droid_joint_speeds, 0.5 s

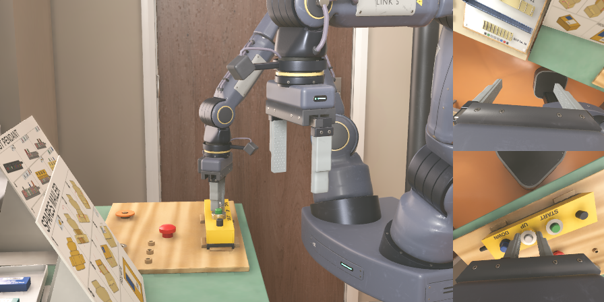R joints 30 11 13 128 -35 40 -133, 318 -310 77, 0 0 -100, 60 80 0, 33. L joints 6 14 -2 74 -19 90 -9, 449 369 317, 0 0 -100, 0 -100 0, 110. Torso joints 487. Base. Camera 841 1131 523, -35 -92 -20, -93 36 0

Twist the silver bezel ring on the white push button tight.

[-0.26, -0.01, -0.29, 0.00, 0.08, -0.03, 2.08, 0.99, 0.00, 0.00, 0.00, 0.00, 0.00, 0.00, 0.00, 0.00, 0.000, 0.000, 0.000, 0.000]
